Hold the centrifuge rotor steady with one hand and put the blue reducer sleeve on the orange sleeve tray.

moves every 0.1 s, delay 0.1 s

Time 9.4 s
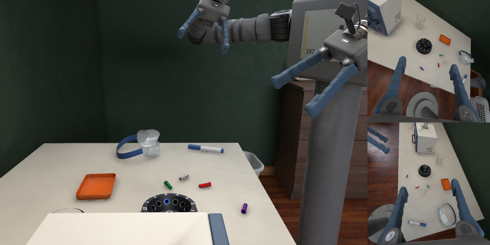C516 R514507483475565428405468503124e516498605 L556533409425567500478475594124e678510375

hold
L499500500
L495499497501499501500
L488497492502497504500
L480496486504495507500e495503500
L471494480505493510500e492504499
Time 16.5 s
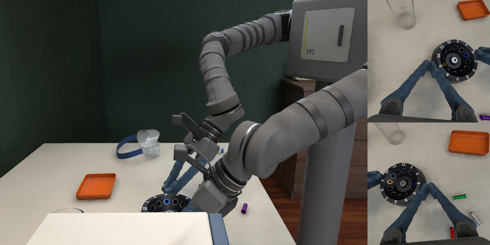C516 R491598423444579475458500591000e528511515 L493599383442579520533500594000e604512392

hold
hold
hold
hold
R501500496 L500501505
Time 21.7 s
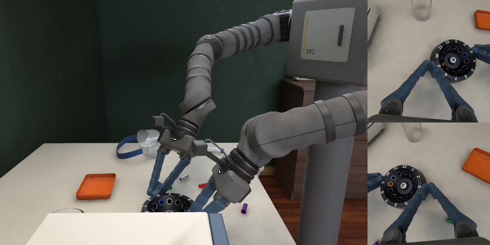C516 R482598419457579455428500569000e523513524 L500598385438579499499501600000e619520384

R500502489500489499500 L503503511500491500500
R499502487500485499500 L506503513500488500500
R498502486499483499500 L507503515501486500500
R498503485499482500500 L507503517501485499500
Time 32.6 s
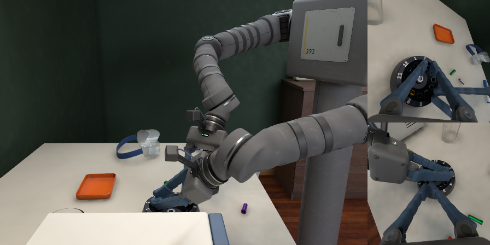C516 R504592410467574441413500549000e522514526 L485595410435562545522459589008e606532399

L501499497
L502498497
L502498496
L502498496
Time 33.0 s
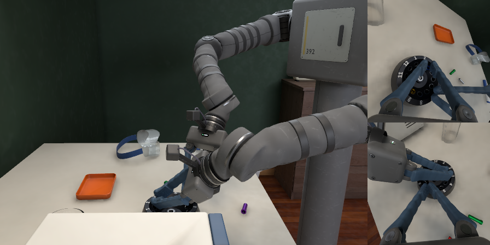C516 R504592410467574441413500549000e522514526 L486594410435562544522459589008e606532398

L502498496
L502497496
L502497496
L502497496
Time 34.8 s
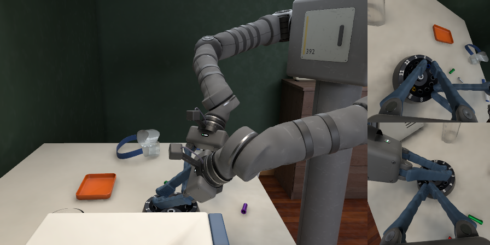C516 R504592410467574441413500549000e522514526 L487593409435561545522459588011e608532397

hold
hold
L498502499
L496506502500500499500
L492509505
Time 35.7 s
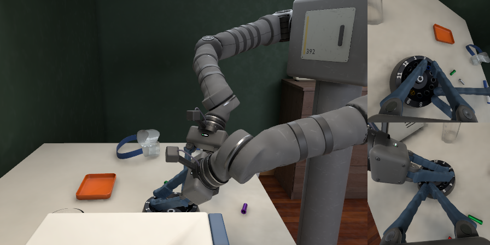C516 R504592410467574441413500549000e522515526 L485595410435561545522459588010e605533400

R501520500 L496507503500500499500
hold
hold
hold
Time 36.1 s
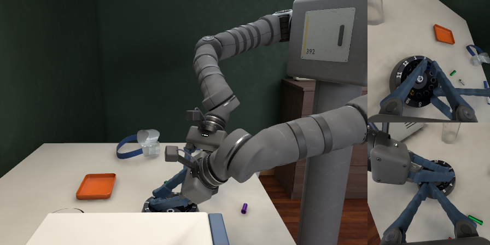C516 R503592410467573441413500549000e522515526 L485595411434561544521459589010e605533400

R501520501 L497506503
hold
hold
hold
L497506503500501500496
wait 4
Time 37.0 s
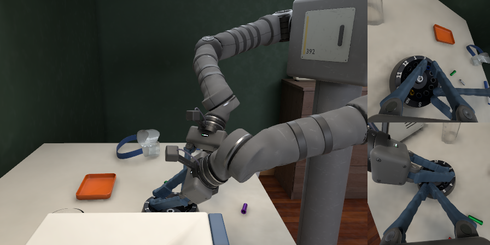C516 R503592410467573441413500549000e522515526 L485595411434561544521459589010e606533399

L497506502
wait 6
L497505501
L498504501
L499503500
L499502499
L500501498
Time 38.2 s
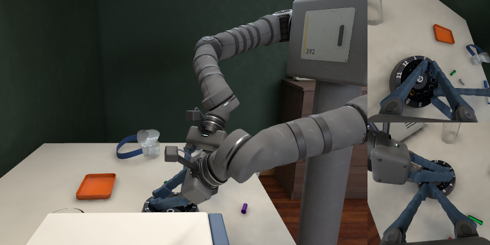C516 R503592410467573441413500549000e522515526 L485595411435561544522459589008e605533400

L500500498
hold
L500500498
hold
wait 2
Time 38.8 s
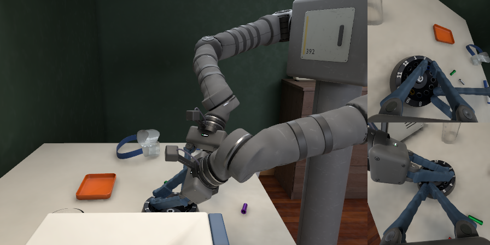C516 R503592410467573441413500549000e522515526 L485595410435561544522459589008e606532399

hold
L500501499
hold
L500500499
L501500498
L501499498
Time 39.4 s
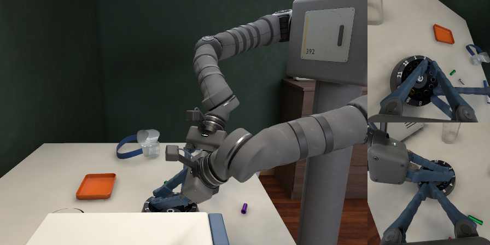C516 R503592410467573441413500549000e522515526 L485595410435561544522459589008e606532399

L502498497
L502498497
L502497497
L502497497
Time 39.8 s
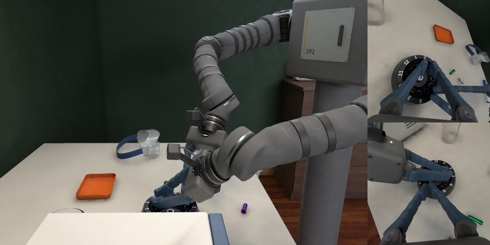C516 R503592410467573441413500549000e522515526 L486594410435561544522459589008e607532398

L502497497
L502497497
L502497497
L502498497
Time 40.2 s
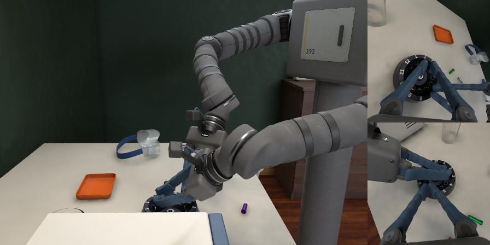C516 R503592410467573441413500549000e522515526 L487592409435562544522459589008e608531397

L501499497
hold
L500500499
hold
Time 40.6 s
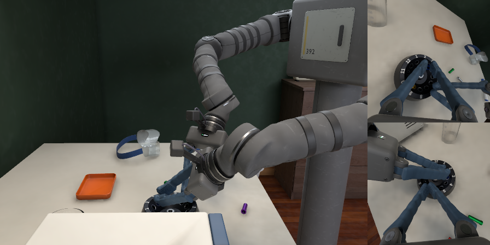C516 R503592410467573441413500549000e522515526 L487592408435561544522459589007e609531396

hold
hold
L500500498
L502498497
L503496496
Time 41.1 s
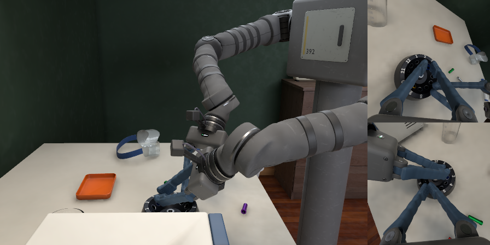C516 R503592410467573441413500549000e522515526 L488591408435561544522459589007e609531395

L504495495
L504495495
L504495495
L502493496
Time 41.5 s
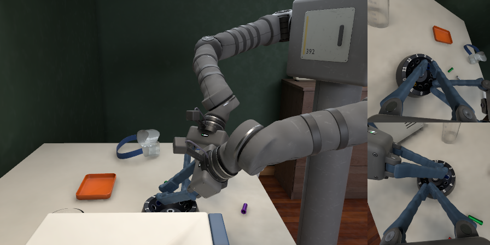C516 R503592410467573441413500549000e522515526 L489589407435561544522459589007e611530394

L500490497
L496485499
L491482501
L484484503
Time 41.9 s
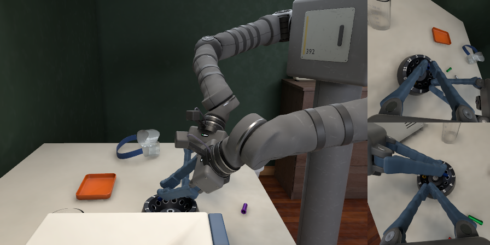C516 R503592410467573441413500549000e522515526 L490586406435561544522459589007e612528392

L478488505
L475493506
L475497507
L477499505
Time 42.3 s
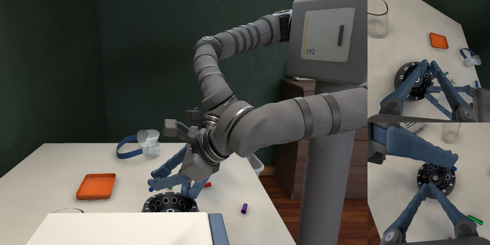C516 R503592410467573441413500549000e522515526 L483581408435561544522459589007e606525395

L481501504
L487501502
hold
hold
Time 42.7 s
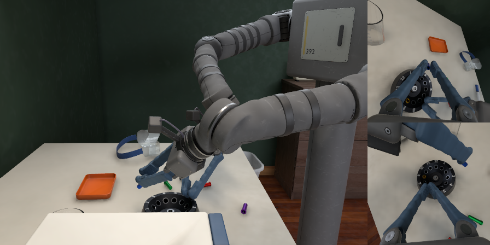C516 R503592410467573441413500549000e522515526 L477580410435561545522459589007e599524401

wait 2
R501519501
R501516502
R504512507
R507506515 L498501500500499500500
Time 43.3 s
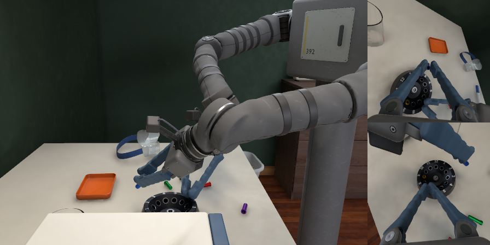C516 R503592410467574441413500549000e522515526 L476581410435561544522459589007e598524401

R512499531503496498500 L493500504498498501500
R515493547506491497500 L487498511495496502500
R510487558506488498500 L477497521492493503500
R506484563506488498500e475470557 L469497530490491505500
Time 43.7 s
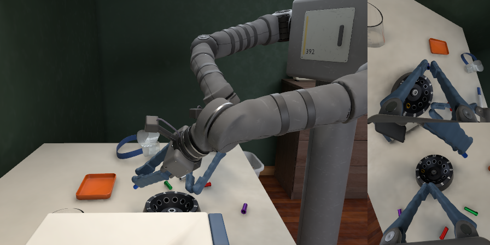C516 R506592418470575441411500546000e518513533 L474581411433562542520461590007e598524401

R503486567505488498500e479471560 L464498538489490506500
R501488568505489498500e483472562 L463500541489490506500
R500489569504489498500e488474564 L464502543490491505500
R500490568504489497500 L465505542490491505500
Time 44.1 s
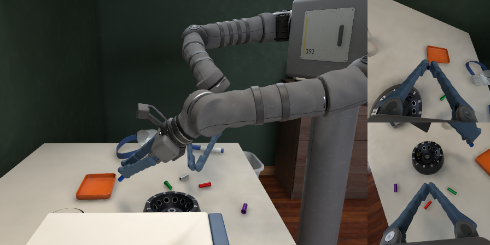C516 R508587439479579442406499533000e510503553 L463580422426562526512474596007e593523406

R500491565504490497500 L466509542489491505500
R500491559503491498500 L466511541488490505500
R501492548503492498500 L470515535488490505500
R501494536502494498500 L475517528489490504500
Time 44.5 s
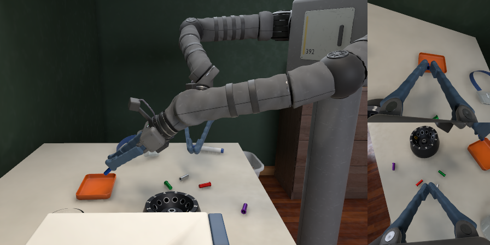C516 R508584461487581443402500522000e509496574 L452583437421560511503486599007e583522419

R501496521502496499500 L482517516491491503500
R501498511 L489515508492492503500
Re500494501 L495511502
hold
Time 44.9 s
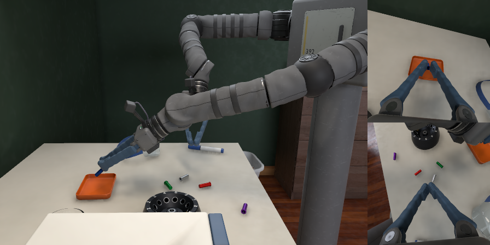C516 R508582471491582444401500517000e509493583 L445588444418557497494497600007e577525436

R500500500 L499502499
hold
hold
hold
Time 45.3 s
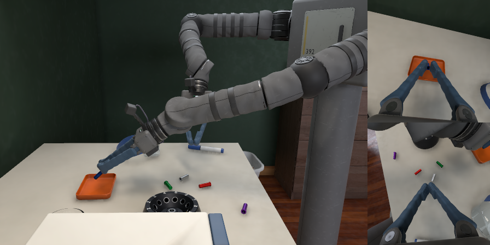C516 R508582471491583445401501516000e509492582 L444590444418556493492500600007e577526439

L500500500
hold
L501499501
hold
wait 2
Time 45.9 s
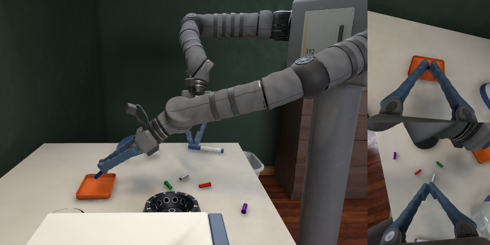C516 R508582471491583445401500516000e509492582 L444589445418556493491500600007e577526438

hold
L500503499500501501500
L500506499500502502500
L500511499500503503500
L500512500499504504500
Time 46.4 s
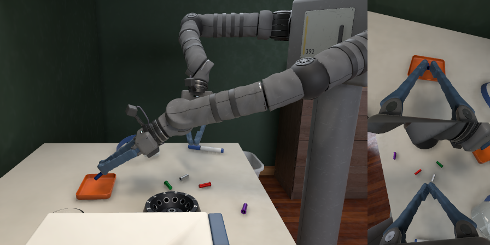C516 R508582471491583445401500516000e509492582 L445591444417555494493499600007e577527438

L500513500499504504500
L500512500499503504500
L500510500500502503500
L499506500500502502522
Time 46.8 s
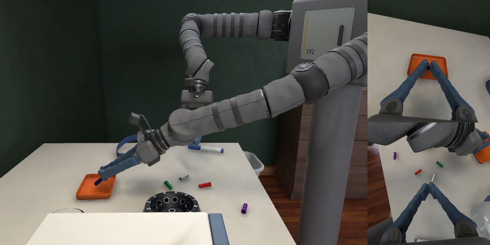C516 R508582471491583445401500516000e509492582 L445595444414551497497500600007e578530440

hold
L500502499
hold
hold
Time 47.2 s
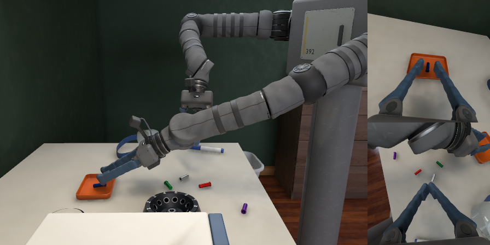C516 R508582471491583445401500516000e509492582 L444596444414550499498500600029e578531442

hold
hold
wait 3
L503489497500499498500
L508477493501497496470
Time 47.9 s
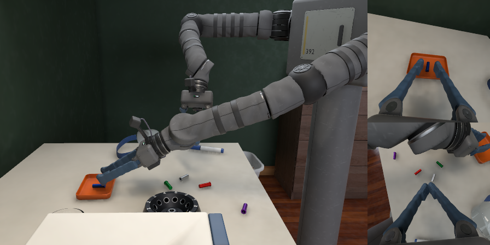C516 R508582471491583445401500516000e509492582 L445596444414550498498500600029e578531442

L518466483501495494500
R499500498 L529463476502494493500
R494501491500501500500 L539468469502494492500
R488501482499503500500 L544474464502494492500
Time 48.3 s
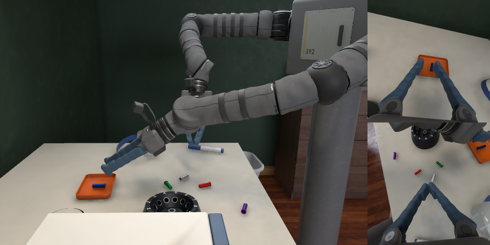C516 R508582471491583444401500517000e509492582 L451585438417556494492499600026e582527426

R482502471499505500500 L547482461502495492500
R477502464499506501500 L548487460502495492500e532479449
R473501458499506501500 L549492459502495492500e533480454
R471500457499507501500 L549495459502495493500e535482458
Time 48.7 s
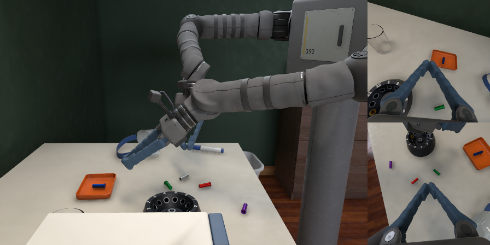C516 R501582461488582444402501522000e509494575 L466579425423563490485498599000e592521406

R471500457499507501500 L549499458502495493500
R471500457498507501500 L549501458501495493500
R471501457498507501500e505507458 L549504458501495493500
R471501457498507501500 L548506458501495493500
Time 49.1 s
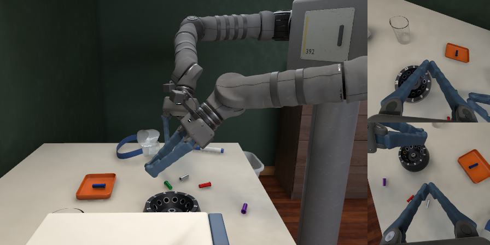C516 R491583446483581444404501529000e509496560 L483578411428568486479498598000e604516392

R473502456498508501500 L547510457501494493500
R474503456498508501500 L546512458501494493500
R477505459498508502500 L541514462501494493500
R481506464498507502500 L535514466501494493500e523493487
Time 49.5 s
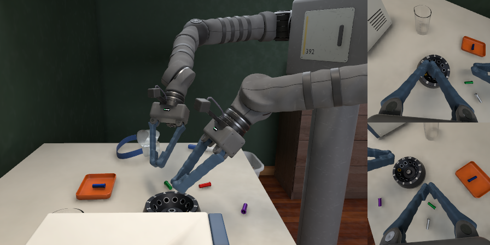C516 R482584431478580445407501537000e512499545 L499581397435574482472499596000e617514384

R486506472498506502500 L527514474501495494500
R490506479498504501500 L519511480501496495500
R495504488499503501500 L511508488
R497502494 L505504494
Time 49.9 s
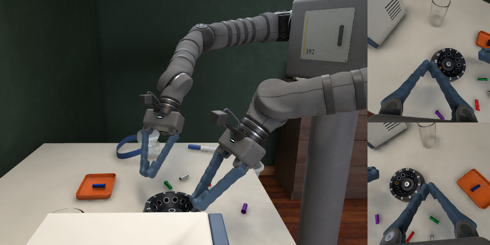C516 R478586422474579445410501543000e516504534 L508586388441578480467500594000e624513380

hold
hold
hold
hold
R502511499 L500512503
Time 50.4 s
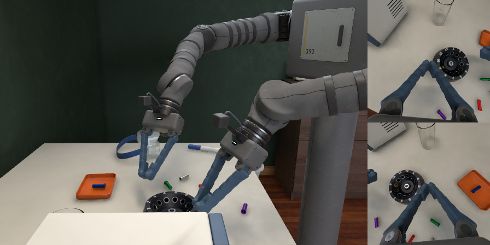C516 R477586421473579445410500544000e517505532 L509586387442579479466500594000e624512380

R503523499 L500523505500500499500
R503531499 L500531505
R502530499 L499530503
R504523496 L497523504
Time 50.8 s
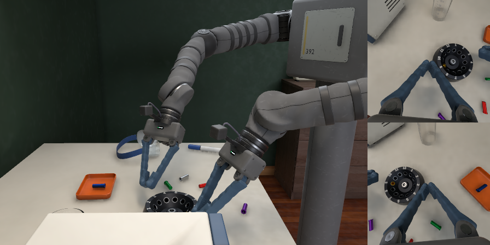C516 R478593421473579445410500544000e518509531 L508594388442579479467500594000e623516381

R506515494 L495516506
R506508493 L494508507
R505503494 L495504507
L497501504
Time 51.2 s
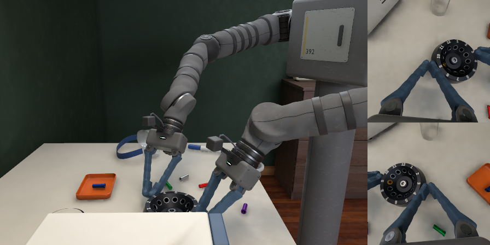C516 R480598419473579445410500544000e520513528 L507599390442579480467500594000e621520383

L498500502
hold
L498500502500500500500
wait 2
R503500498 L497500503
R504500496 L496500504
R505500495 L495500505
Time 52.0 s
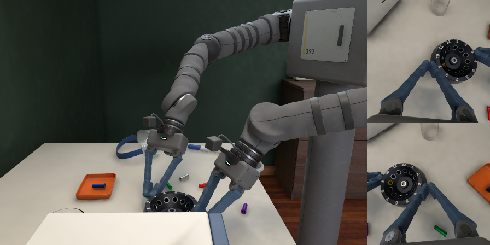C516 R480598419473579445410500545000e521513527 L507599390443579479466500594000e620520384

hold
R506500494499499500500 L494500506
hold
R508501495499501500500 L493500506500503501500
